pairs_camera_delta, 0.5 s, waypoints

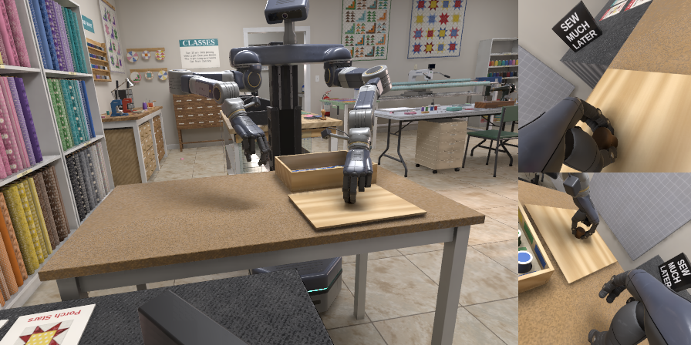R -11 -42 965, 6 96 28, 64 18 -75, 49, tips 15 15 125, 24 79 126, 6 79 126, -10 40 66, -22 39 60. L 266 70 889, 4 96 28, 35 -27 90, 16, tips 15 -30 124, 24 -60 126, 5 -61 125, -10 -40 61, -21 -39 56. Base. Camera 360, -5 -96 -28

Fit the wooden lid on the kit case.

R: position x=+0 y=+0 z=+0 rotation rx=+0.0 ry=+0.0 rz=+0.0 grip=-1 thumb thumb_x=+0 thumb_y=+1 thumb_z=+0 index index_x=+0 index_y=-1 index_z=+0 middle middle_x=+0 middle_y=-1 middle_z=+0 ring ring_x=+0 ring_y=+0 ring_z=+0 little little_x=+0 little_y=+0 little_z=-1 | L: position x=-1 y=-10 z=-2 grip=-15 thumb thumb_x=+2 thumb_y=-18 thumb_z=-6 index index_x=-2 index_y=+11 index_z=-4 middle middle_x=+0 middle_y=+8 middle_z=-3 ring ring_x=+0 ring_y=-1 ring_z=-5 little little_x=+0 little_y=-1 little_z=-3 | base forward=+0 left=+0 turn_left=+0.0
